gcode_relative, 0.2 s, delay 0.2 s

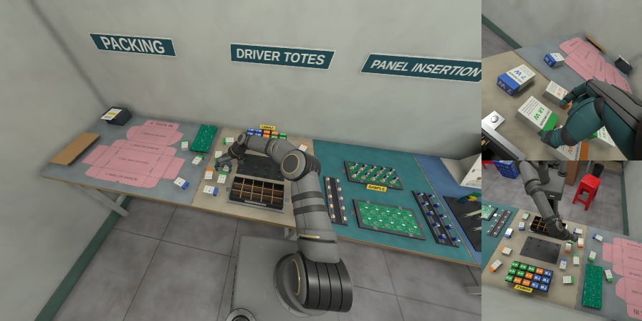R 494 312 53, -20 1 -98, 5 100 0, 32, tips 13 9 104, 13 70 105, 5 37 63. Base. Camera 16 168 752, 62 7 -78, 12 -99 0

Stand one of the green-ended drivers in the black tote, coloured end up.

G91 G1 X0.0 Y0.0 Z0.0 A0.0 B0.2 C0.1 S32.1
